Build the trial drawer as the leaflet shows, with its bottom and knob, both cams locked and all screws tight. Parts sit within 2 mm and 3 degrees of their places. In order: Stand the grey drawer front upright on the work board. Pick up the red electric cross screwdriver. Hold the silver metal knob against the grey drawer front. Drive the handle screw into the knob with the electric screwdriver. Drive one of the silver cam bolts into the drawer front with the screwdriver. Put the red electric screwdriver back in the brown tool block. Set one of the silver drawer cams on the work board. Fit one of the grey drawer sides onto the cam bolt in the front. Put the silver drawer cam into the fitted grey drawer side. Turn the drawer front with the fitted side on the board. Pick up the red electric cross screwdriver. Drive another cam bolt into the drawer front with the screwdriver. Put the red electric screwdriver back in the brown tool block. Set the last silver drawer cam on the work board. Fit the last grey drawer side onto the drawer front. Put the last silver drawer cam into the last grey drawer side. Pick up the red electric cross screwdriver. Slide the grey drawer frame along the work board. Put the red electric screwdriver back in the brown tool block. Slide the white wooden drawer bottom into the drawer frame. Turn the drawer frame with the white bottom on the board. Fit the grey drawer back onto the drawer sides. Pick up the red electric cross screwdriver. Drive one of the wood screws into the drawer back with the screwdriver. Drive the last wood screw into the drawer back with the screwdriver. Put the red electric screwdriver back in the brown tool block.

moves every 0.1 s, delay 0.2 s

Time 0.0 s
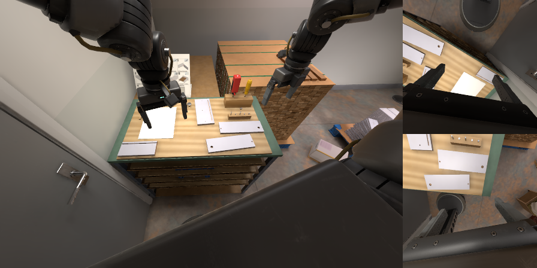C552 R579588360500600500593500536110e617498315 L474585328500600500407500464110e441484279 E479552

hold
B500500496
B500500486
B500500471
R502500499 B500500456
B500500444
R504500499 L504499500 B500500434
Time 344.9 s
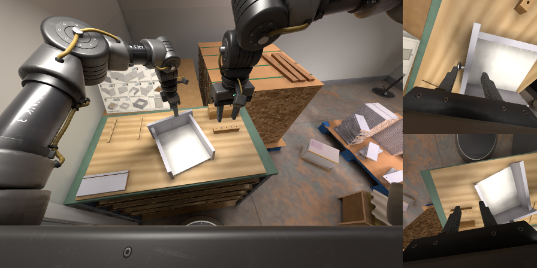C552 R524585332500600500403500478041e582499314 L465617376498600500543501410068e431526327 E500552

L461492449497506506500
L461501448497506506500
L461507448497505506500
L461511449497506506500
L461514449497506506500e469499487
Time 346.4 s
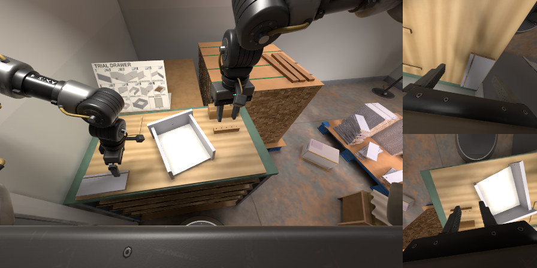C552 R525585332500600500403500478041e582499314 L415634309470595495517501402109e388532315 E500552

L489517486
hold
hold
hold
L501500500
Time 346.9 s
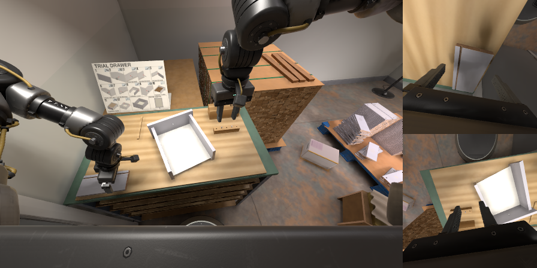C552 R525585332500600500403500478041e582499314 L408644301466594496514500401109e387541315 E500552

hold
hold
L501500500
hold
L501500500
hold
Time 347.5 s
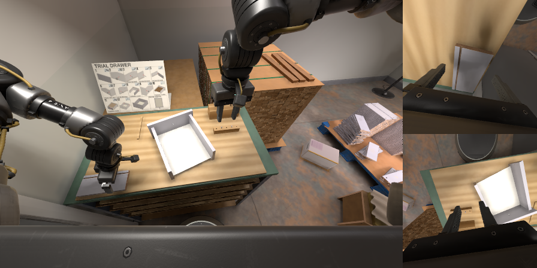C552 R525585332500600500403500478041e582499314 L409644301466594495514500401109e387541315 E500552

hold
L501511500
L502522500499500500500
L501525500
L500520500
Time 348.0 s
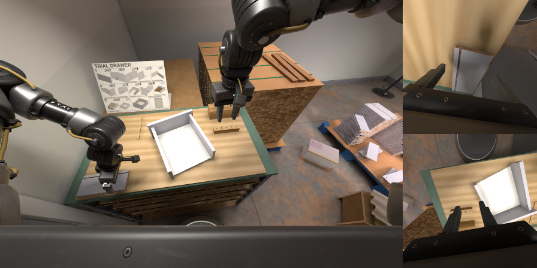C552 R525585332500600500403500478041e582499314 L409648301466594495514500401109e387545316 E500552

L500514500
L500511500
hold
L500503500
hold
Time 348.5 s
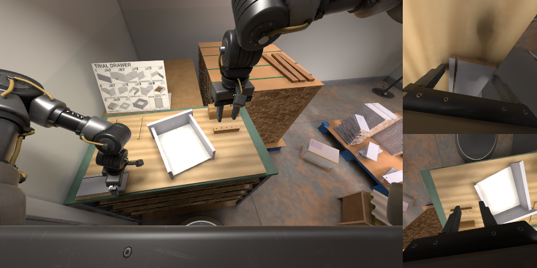C552 R525585332500600500403500478041e582499314 L409655301466594494514499401109e388551317 E500552

L500500500500499500460
L500499500500499500460
L501499500500500500460
L501500500500500500460
L500500500500500500490
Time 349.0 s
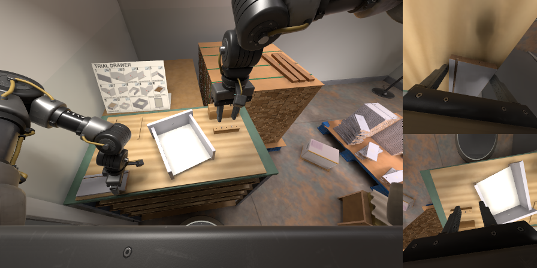C552 R525585332500600500403500478041e582499314 L409655301466594494515499401090e388551316 E500552

L500500500500500500490
L500500499500500500490
hold
hold
L500500500
hold
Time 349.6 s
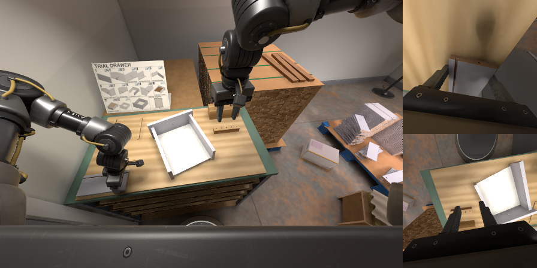C552 R525585332500600500403500478041e582499314 L409655301466594494515499401090e388551316 E500552

hold
hold
hold
L500492500
L500482501
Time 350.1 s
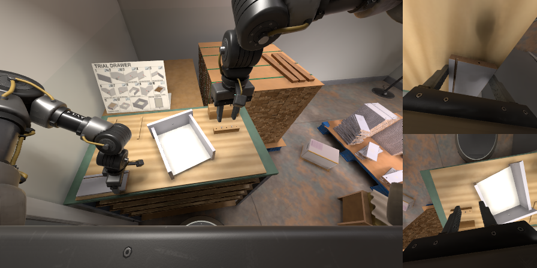C552 R525585332500600500403500478041e582499314 L409655301466594494515499401090e388551316 E500552

L503469506499499499500e499470497
L508461510498498498500e497461495
L520457515495494493500e494458490
L533457516492489489500e494462489
L542459517489486485500e493468488
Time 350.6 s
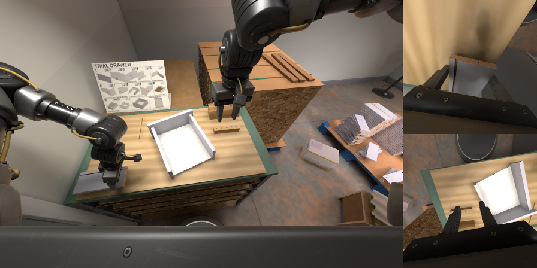C552 R525585332500600500403500478041e582499314 L411643304469595492517497401090e386538314 E500552

L546459518488485483500e496475490
L550462519487485482500e498485494
L553465520487484481500e501492498
L556470521487483480500e503501502
L558473523486481479500e503507504
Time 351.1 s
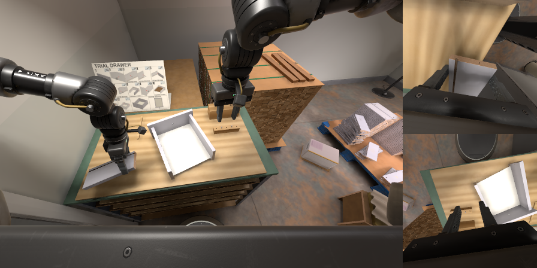C552 R525585332500600500403500478041e582499314 L431624312498596471535474410090e384527310 E500552

L559477524486481479500
L560480525485481479500
L561481526485481478500
L561481526485480478500
L561481527485480478500
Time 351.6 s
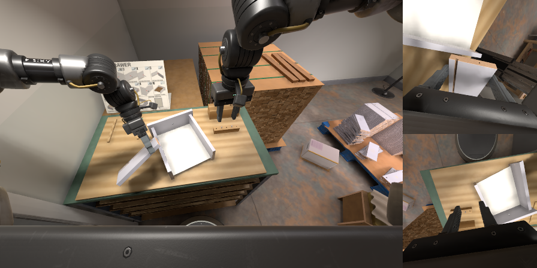C552 R525585332500600500403500478041e582499314 L459613323539581456545442432090e386534313 E500552

L560481528485480477500
L560484528485480477500
L560487529485479477500
L560492530484479477500
L558498531484480477500
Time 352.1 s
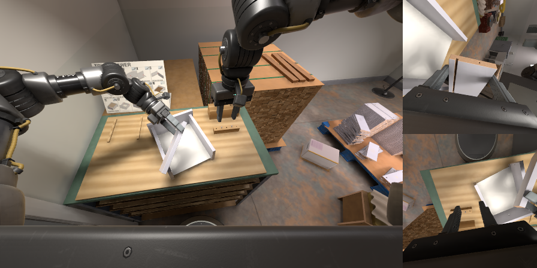C552 R525585332500600500403500478041e582499314 L490604337580546460533412466090e389556317 E500552

L557506531485480478500
L554513529486480479500
L546515525487483482500
L536514520489486485500
L521508513494491491500
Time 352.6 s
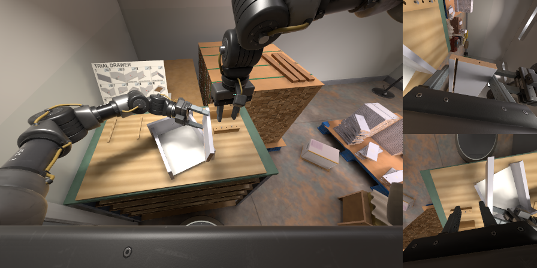C552 R525585332500600500403500478041e582499313 L513605349597511479510401492090e401586316 E500552

L509505505
L502501501
L500500499499500499500
hold
hold
